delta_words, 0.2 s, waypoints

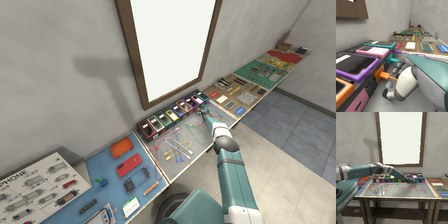R 295 809 686, -42 73 54, 77 -2 63, 16, tips 17 25 106, 17 69 107, 6 44 78. Base. Head 52 50. Camera 825, 0 77 64, 100 0 0

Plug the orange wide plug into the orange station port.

R right 2 near 2 tipaway 0 open 1t499500501i500500500m501500499 B500500500 E499500
